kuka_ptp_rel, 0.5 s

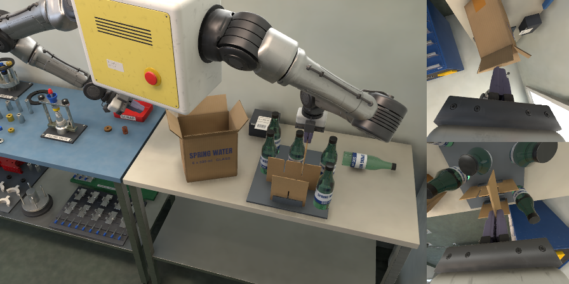R joints 31 58 -70 107 52 -70 38, 373 -323 1126, -1 0 -100, 22 -98 0, 2. L joints -34 71 -36 124 30 2 141, 187 258 1169, 41 -70 -58, 89 16 44, 0. Torso joints 759. Base. Camera -701 -592 2039, 64 39 -66, 50 -87 -3

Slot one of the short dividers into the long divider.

R: PTP_REL {A1 -3.04, A2 -5.53, A3 -1.25, A4 -10.82, A5 -2.93, A6 6.27, A7 -3.06}
R: GRIP(0.0)
L: PTP_REL {A1 0.21, A2 -0.09, A3 -0.16, A4 -0.02, A5 -0.01, A6 -0.07, A7 0.01}
L: GRIP(0.2)
